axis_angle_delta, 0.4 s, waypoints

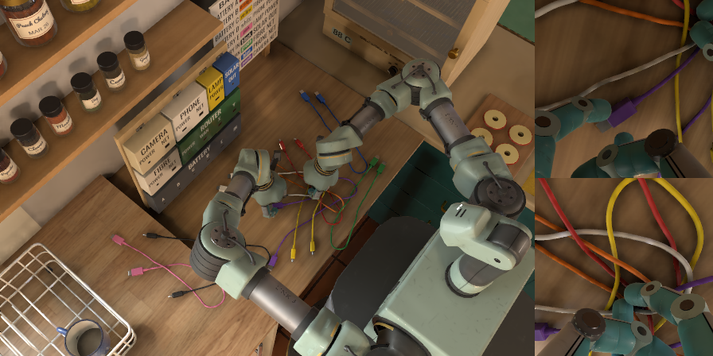R 432 -152 18, 14 2 -99, -97 -18 -14, 15, tips 0 28 101, 8 5 146, -8 4 146. L 474 -49 30, -18 -20 -96, -61 -74 27, 31, tips 0 -28 102, 18 -11 146, -19 -11 146. Base. Camera 148 435 1333, 27 -36 -89, -77 -64 2

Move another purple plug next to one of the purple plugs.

right position: 0.0 0.1 -0.1; rotation: -0.26 0.42 0.87 0.1; gripper: 1.6; thumb: 0.0 0.0 -0.1; index: 0.1 0.0 0.1; middle: 0.0 0.1 0.1
left position: -0.8 -0.6 -1.6; rotation: 0.75 -0.65 0.08 4.0; gripper: 3.2; thumb: 0.0 0.0 -0.1; index: 0.0 0.0 0.0; middle: 0.0 0.0 0.0
base: 0.0 0.0 0.0
